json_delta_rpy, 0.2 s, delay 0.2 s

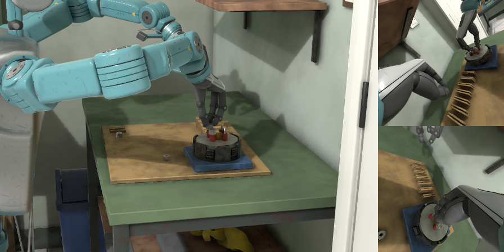R 554 -281 116, 0 0 -100, 94 34 0, 7, tips 15 35 125, 24 57 125, 6 58 126. L 625 -67 176, 14 -21 -97, -53 81 -26, 1, tips 16 -35 124, 16 -59 125, 7 -43 74. Base. Camera -154 -1614 561, 42 86 -29, 90 -44 1

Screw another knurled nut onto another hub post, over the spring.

{"right": {"position": {"x": 1.0, "y": 0.7, "z": -0.3}, "rotation": {"roll": -0.1, "pitch": 0.2, "yaw": -23.3}, "grip": 0.00, "thumb": {"thumb_x": -0.6, "thumb_y": 1.0, "thumb_z": -0.3}}}
